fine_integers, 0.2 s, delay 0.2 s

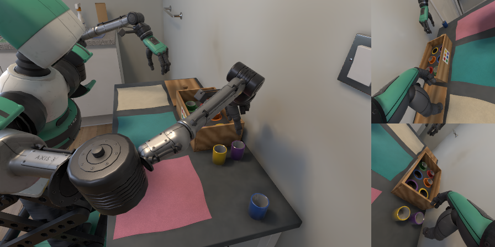R 649 -10 937, 25 2 -97, -1 100 2, 60, tips 15 9 124, 24 84 125, 6 84 126, -10 41 66, -22 39 59. L 393 381 966, 7 8 -99, -77 63 0, 54, tips 15 -12 124, 24 -81 125, 6 -81 125, -10 -41 66, -21 -40 59. Base. Camera 461 -553 1312, 5 82 -56, 100 -5 2
64870,-968,93748,-65,28926,293,5974,1499,934,12444,2386,8403,12548,612,8413,12555,-977,4051,6587,-2166,3939,5950,39321,38101,96568,-13014,27526,715,5441,1485,-1174,12427,2427,-8104,12530,640,-8125,12497,-1017,-4071,6609,-2125,-3953,5912,0,0,0

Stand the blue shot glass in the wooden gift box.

65824,-8429,93485,987,29304,98,6010,1505,953,12444,2383,8421,12549,608,8431,12558,-981,4039,6570,-2148,3948,5949,39306,38099,96524,-13010,27529,728,5454,1493,-1122,12428,2425,-8070,12531,642,-8131,12493,-1021,-4072,6625,-2157,-3951,5843,0,-1,0
